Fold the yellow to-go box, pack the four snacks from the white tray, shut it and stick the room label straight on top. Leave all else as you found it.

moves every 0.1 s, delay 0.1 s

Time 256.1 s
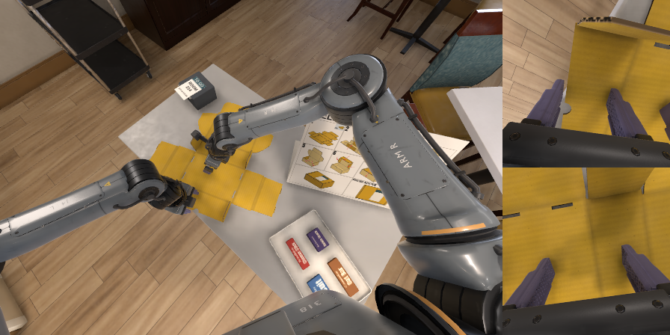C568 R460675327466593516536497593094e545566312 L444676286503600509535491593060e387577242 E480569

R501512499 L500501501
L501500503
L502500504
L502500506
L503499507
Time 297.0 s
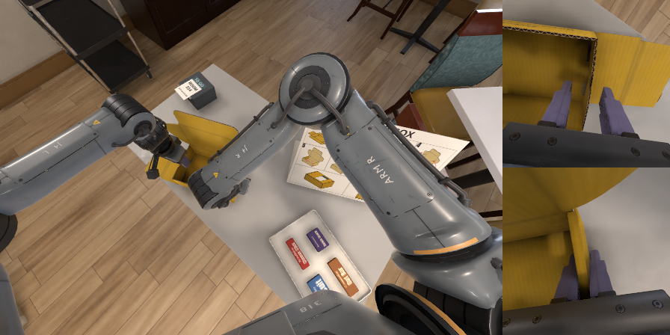C568 R490671306515590541594499467014e525558303 L436653317503600506409500542039e398561253 E480569

L482492470498530502500e480483480
R500499499 L480503464498534502500e478491477
R502497499500499500500 L480504464498534502500e479491476
R509498497500496500500 L478504463498534502500
R517499495500492500500 L478504465498534501500
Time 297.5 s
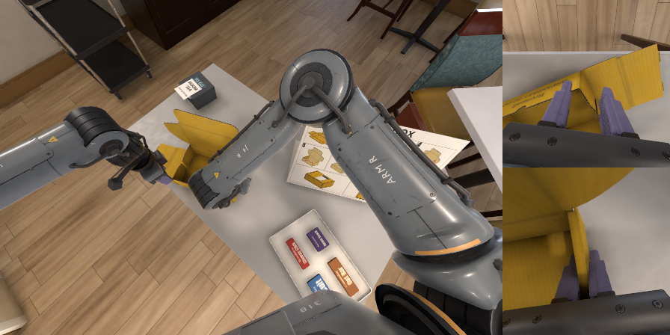C568 R493670305513590542596499471013e526556304 L424652297502600502456499590039e386554241 E480569

R524500493500488500500 L479507468498534501500
R528500492500486501500 L479509474499535502500
R529501492500485501500 L483509484502535502500
R527500492500485500500 L488509493505534501500
R523500492500487500500e520499508 L491509498506534500500
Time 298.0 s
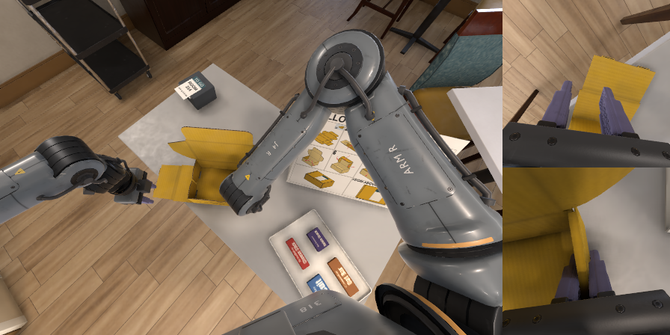C568 R507670301501590544600500498013e537553308 L415656287501600505520495598039e379554229 E480569

R518501493500490500500e524508510 L491509500506534500500
R510503497500495500500 L491509502507534500500
R503505500 L492510503507534500500e491510484
R500507500500500500500 L491511503507533500500e492512485
R500507500 L492511504507533500500e491515483
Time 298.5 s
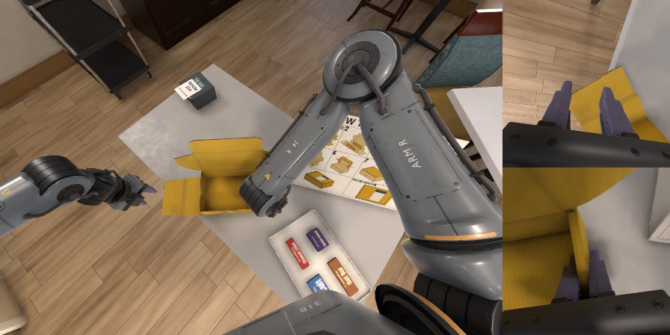C568 R511671300498590544600500505013e543556311 L410661288507599514570485570039e374558221 E480569

L492512504507534500500
L492512503507534500500
L492511503507534500500
L493510503507532500500
L496506502505520500500
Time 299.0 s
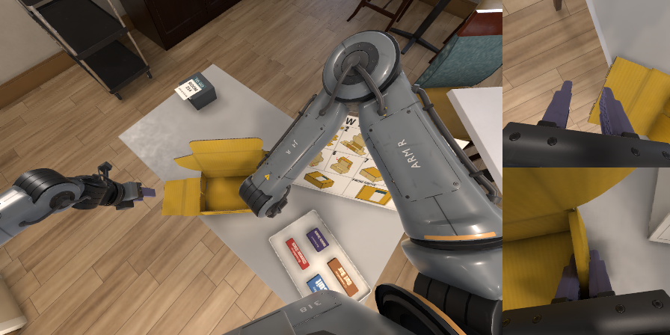C568 R511671300498590544600500505013e543556311 L406668291518596519597479512039e372562217 E480569

hold
hold
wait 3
L499499500
hold
hold
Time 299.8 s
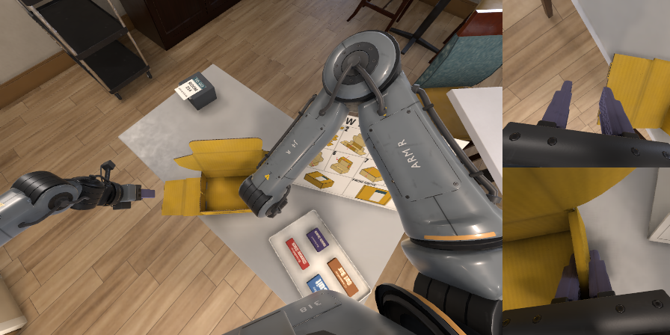C568 R511671300498590544600500505013e543556311 L406668291519596520598479506039e372563216 E480569

L500500499
hold
L500501499
L502509499500501498500
L504517500500501495500
L505521500500500494500
L505520500500500495500
